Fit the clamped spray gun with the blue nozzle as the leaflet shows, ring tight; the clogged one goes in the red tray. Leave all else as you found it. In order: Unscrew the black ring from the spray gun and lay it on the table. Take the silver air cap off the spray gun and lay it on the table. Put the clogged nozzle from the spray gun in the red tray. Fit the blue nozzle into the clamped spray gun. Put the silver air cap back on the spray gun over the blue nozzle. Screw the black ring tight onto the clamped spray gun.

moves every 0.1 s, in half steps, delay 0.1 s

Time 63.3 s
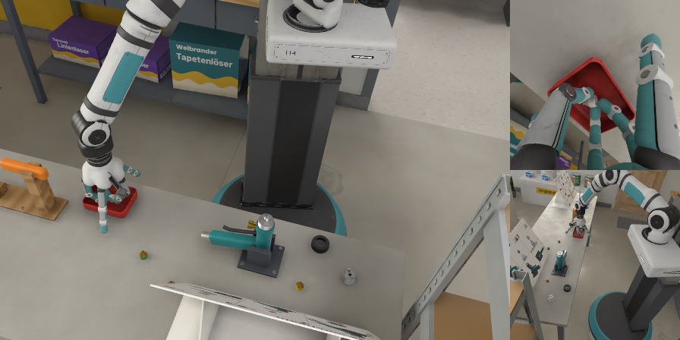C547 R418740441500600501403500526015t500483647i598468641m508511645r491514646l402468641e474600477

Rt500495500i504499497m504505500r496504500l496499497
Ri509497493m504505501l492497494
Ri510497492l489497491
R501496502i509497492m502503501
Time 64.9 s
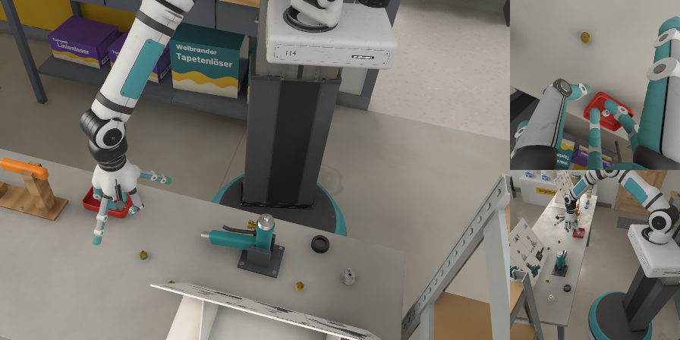C547 R436721417503600499424503565033t500475647i613464629m514520646r485520646l387463629e488587467

R550498438500536494500
R550502438499536496500
R550504438500536497500
R551506437500534497500
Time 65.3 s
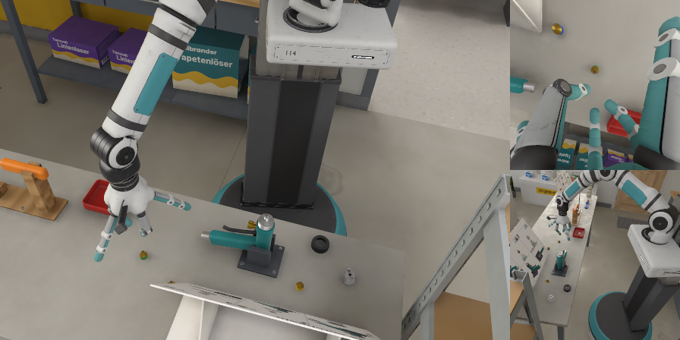C547 R447721403506600499445504583033t500475647i613464629m514520646r485520646l387463629e493591460

R554514434502534496500
R554520432502536496500
R550530435502532499500
R545538445500528500500
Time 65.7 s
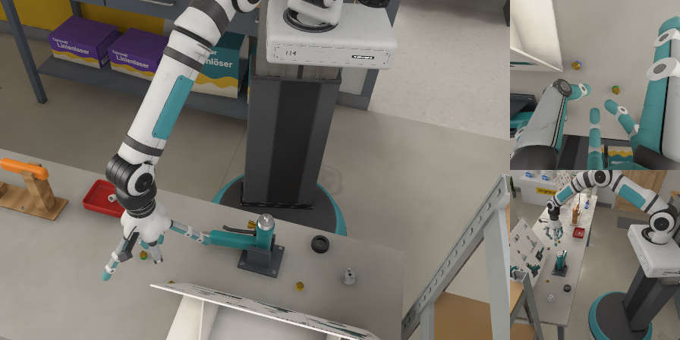C547 R458725388508600499469504595033t500475647i613464629m514520646r485520646l387463629e498599453

R531540462500520500500
R515534481500512500500
R506520495498506501500
R503506500
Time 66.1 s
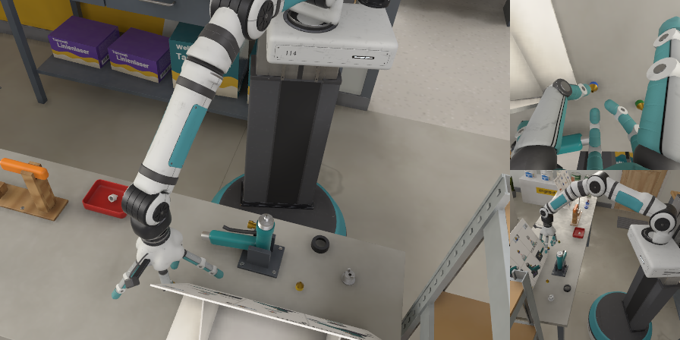C547 R464734381508600499482502598033t500475647i613464629m514520646r485520646l387463629e500607449

hold
hold
R504508499
R507520496
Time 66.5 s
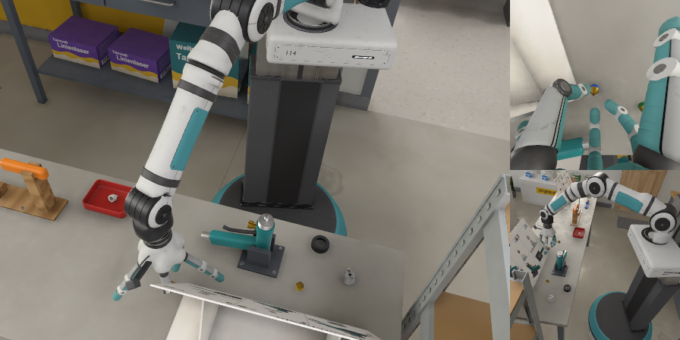C547 R464734381507600498482503598033t500475647i613464629m514520646r485520646l387463629e500607449

R506526498500498500500
R502522499t500502500m499499500r501499500
R501518502t500505500m497496500r503497500
R501510502t500505500
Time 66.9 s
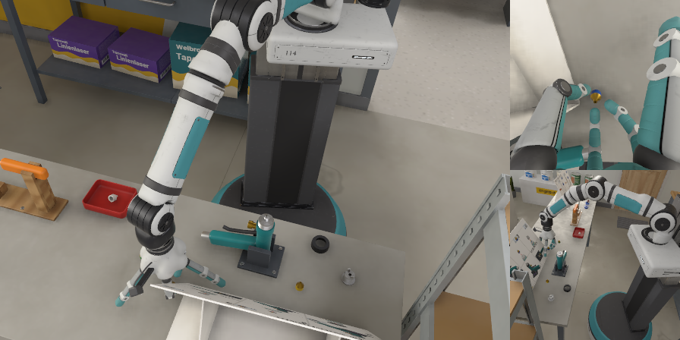C547 R465739380507600499481503598033t500476647i613464629m514520646r485520646l387463629e500611448

R501504502t500505500m497496500r503496500
Rt500505500m497496500r503496500
Rt500505500m497496500r503496500
Rt500505500m497496500r503496500
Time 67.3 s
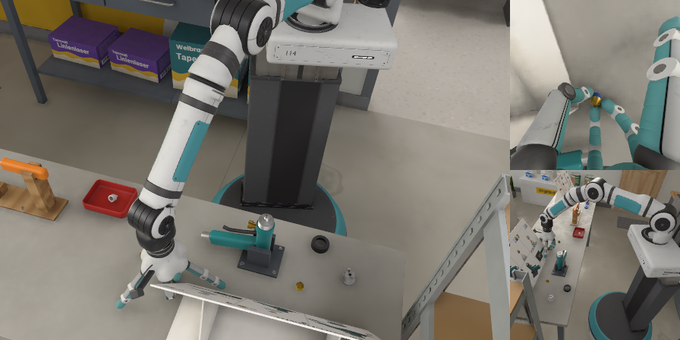C547 R465741380507600498481503598020t500483647i613464629m511515647r489515647l387463629e500613448

Rt500505500m497496500r503496500
R500496503t500500499m500500499r503496500
R499486508t500504497m498497497r502498498l501500501
R498472513t500508495i497501503m496494496r503496496l504501504
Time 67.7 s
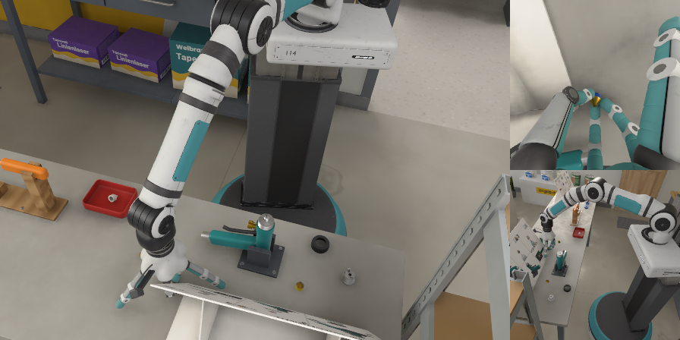C547 R465741380507600498481503598016t500484648i613464629m510513647r491512648l387463629e500612448

R500452521499498498500t500510496i494502505r503495496l506502505
R503436531500494500500i494502505m496494497l506502505
R512426535500484500500t500508496i494502505m496493496l506502505
R522426534502472499500t500508495i494502505m495492496r504494496l506502505
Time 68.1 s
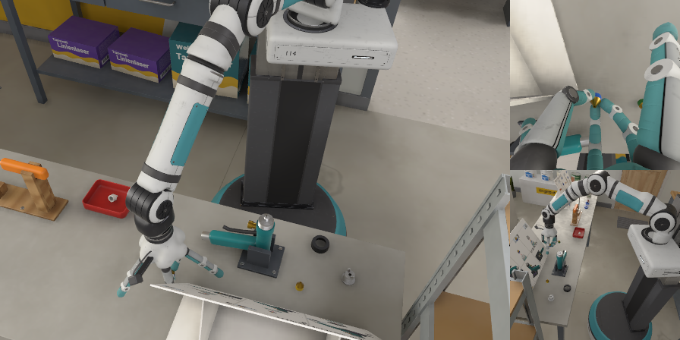C547 R464732384508600498479504598014t500486647i607465634m509513647r491513646l393465634e500602451

R526434527502466499500t500509495i494502505l506502505
R530446522502464499500i494502504l506502504
R530454519502464499500l505502504
R527460516500462500500
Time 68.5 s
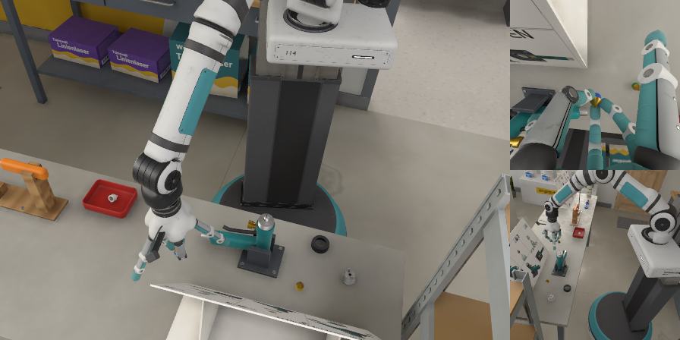C547 R470718390508600500457504590014t500486647i601467639m509513647r492512646l399467639e504587455

R527462513500462500500i496501502l503501502
R530466513502464499500i495502503l499500499
R530468513502464499500i494502503
R529470512500464500500l501500500
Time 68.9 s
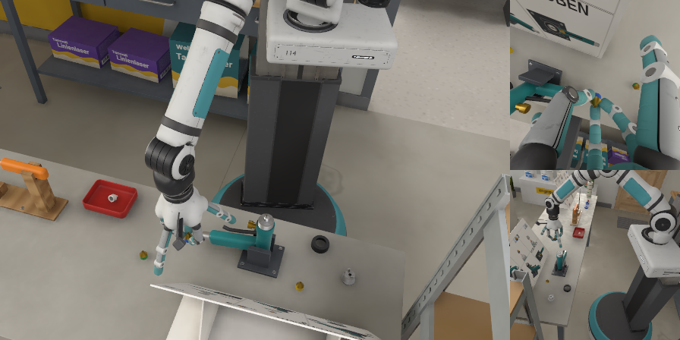C547 R477709393508600503431504572014t500486647i595469642m509513647r492512646l402468641e509577458

R528470510500464500500i496501502l503501502
R530472511500464500500i496501502m495492495l504501502
R532474509500464500500i497501501l504501502
R532474509500464500500
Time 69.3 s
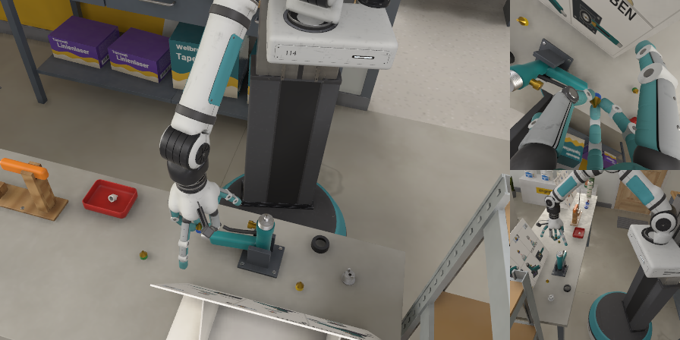C547 R483703395507600504414503550014t500486647i590471645m509513647r492512646l405469643e513571460

R532474509500462500500l503501501
R533474508500462500500
R536476508500464500500l503501501
R538476510502464499500
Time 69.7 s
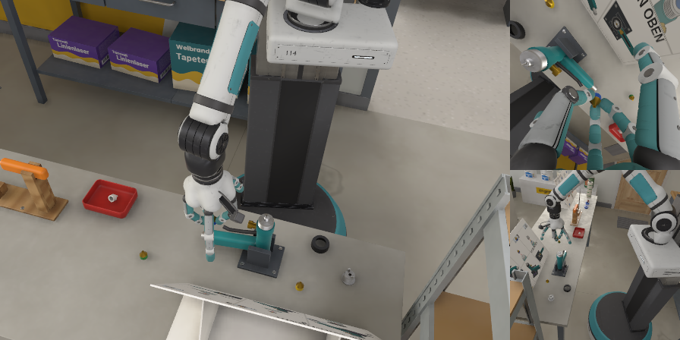C547 R489698397505600506404503527013t500486647i589471645m509513647r491512646l409470644e517567461

R539476508502464499500
R543478510500464500500
R548478509500464500500
R556478510500464500500
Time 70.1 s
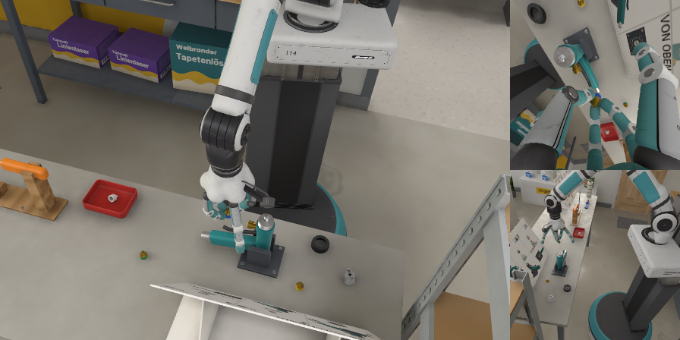C547 R498694398503600507400503500013t500486647i589471645m509513647r491512646l410471645e523562464

R566482509500468500500
R572490509500472500500
R560508509502480499500
R542524506502490499500
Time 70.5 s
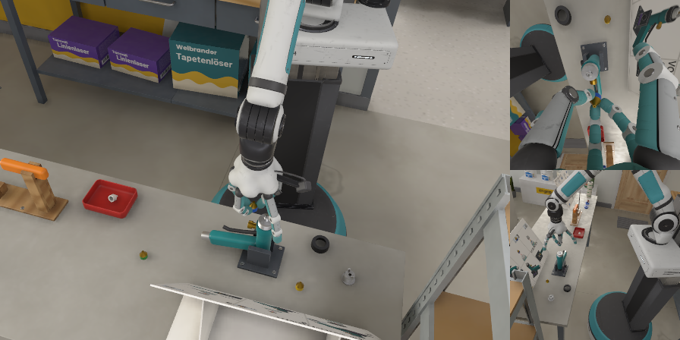C547 R513691400501600508404503473013t500486647i589471645m509513647r491512646l410471645e531557466

R522534504
R507534502
R500522503
hold
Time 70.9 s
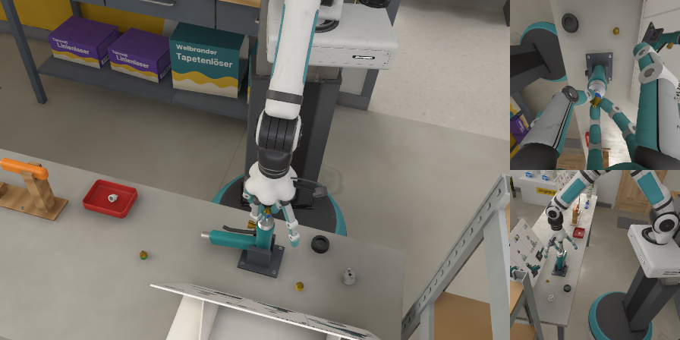C547 R518697400501600509404503471013t500486647i589471645m509513647r491512646l410471645e532560463

hold
hold
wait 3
R497500503
hold
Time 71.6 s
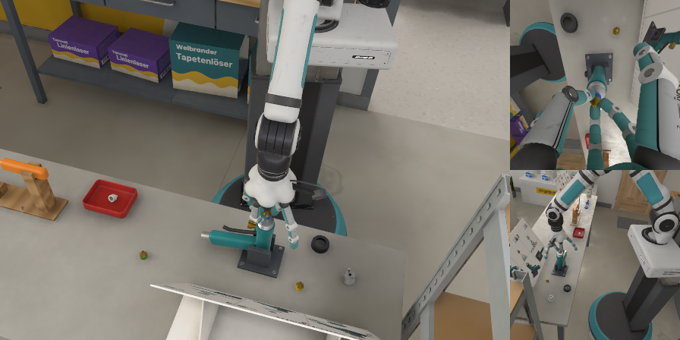C547 R518698400501600508404503471013t500486647i589471645m509513647r491512646l410471645e532560463

Rr503495498
hold
hold
R500500503
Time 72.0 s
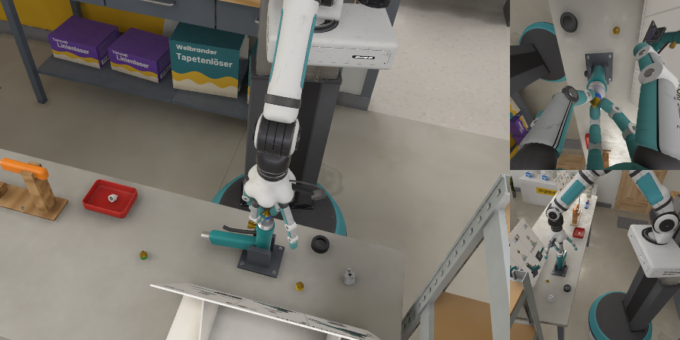C547 R517698400501600508404503471014t500486647i589471645m509513647r491512647l410471645e532560463

R500502503
R500506503m496492496r504495497
R500508503
R500510503
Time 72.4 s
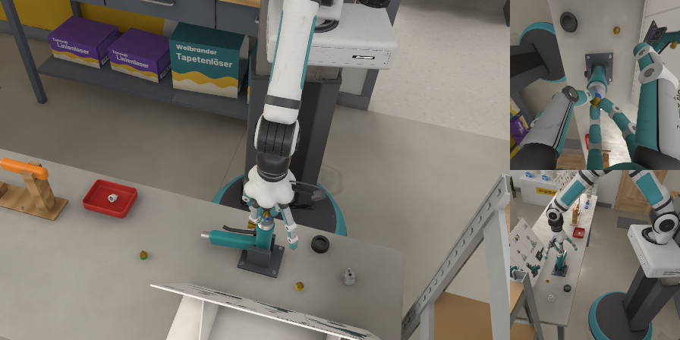C547 R517699401501600508404503471014t500486647i589471645m509513647r491512647l410471645e532561462

R498508501
R498504501
hold
hold
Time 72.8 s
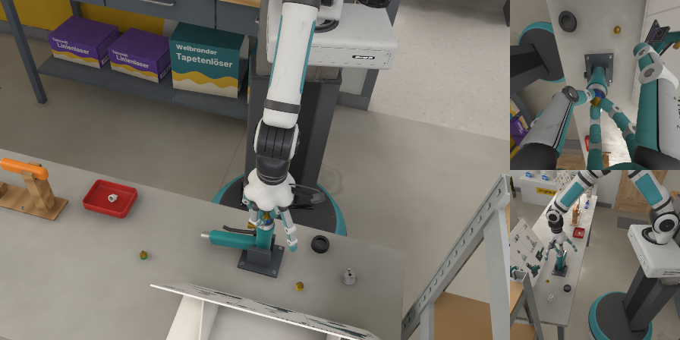C547 R517701401501600508404503471014t500486647i589471645m509513647r492512647l410471645e531562461

Rt500505497m497496497r502497498
Rt500499500m499500500r500499500
Rm500501500r500501500
Rm501501500r499501500
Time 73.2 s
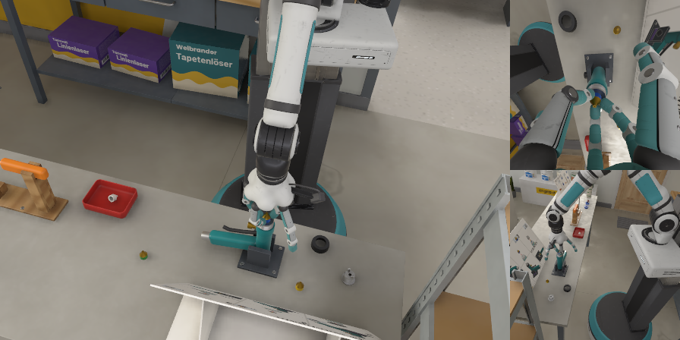C547 R517701401501600508404503471015t500484647i589471645m509513647r491512647l410471645e531562461

Rt500500499r499501500
Rt500499499i502499499m501502500r499502500l499500499
Rt500495499i503499499m503505500r497504500l497499499
Rt500490500i513496493m506508500r495506500l487496493
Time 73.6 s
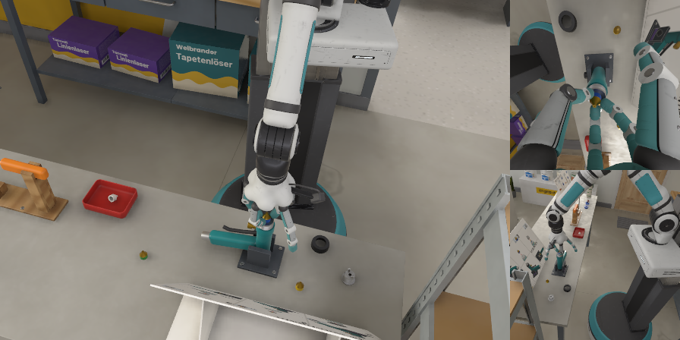C547 R517701401501600508404503471019t500482646i590471644m510514646r490515647l409470644e531562461

Rt500492500i516495491m507509500l484495491
Rt500496500i515495490m504506500l486496490
Ri511496492m500501500l490497492
Rm499498500l496499496
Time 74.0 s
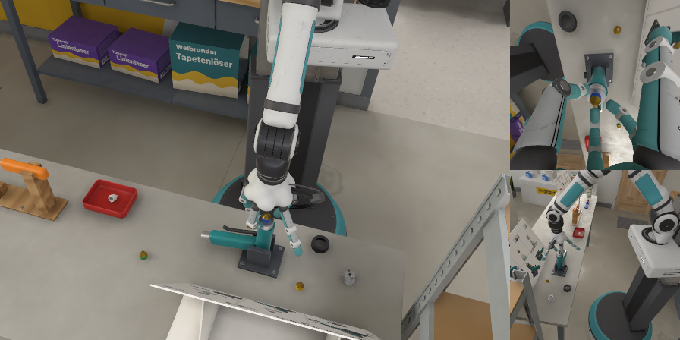C547 R517701401501600508404503471035t500475646i607465634m516522646r486519647l394466635e531562461

R498488501l494498494
R498470501i504499496
R504452502497496500500m499499500
R508444501497490500500
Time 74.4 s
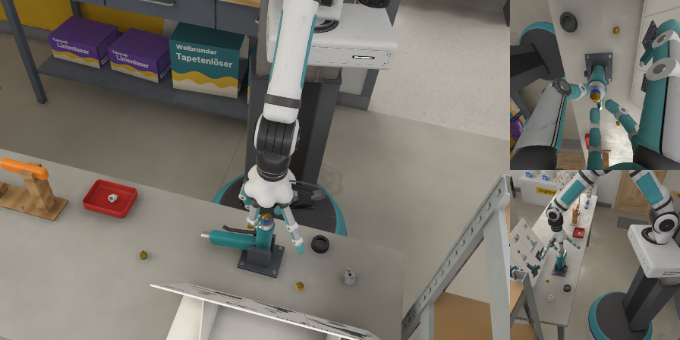C547 R518696400501600508405503470034t500475646i612464630m515520646r486520647l392465634e532559464

R519452497499484498500t500496500m502503500r498504499
R534470494500480497500t500495500m503505500r497505499
R550494488499476498500r497504500
R559514486499470498500
